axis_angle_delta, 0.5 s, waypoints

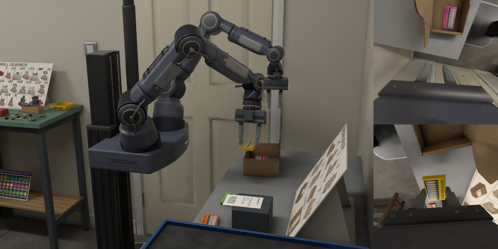R 479 -104 160, -1 -35 -94, 100 -2 -1, 49. L 521 266 216, 0 0 -100, -99 -12 0, 35. Base. Camera 775 -1660 684, -31 91 -28, 95 32 -3

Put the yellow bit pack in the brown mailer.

right position: 1.1 13.1 -4.5; rotation: 0.04 -0.02 1.00 6.9; gripper: 4.4
left position: 0.0 0.0 0.0
base: 0.0 0.0 0.0
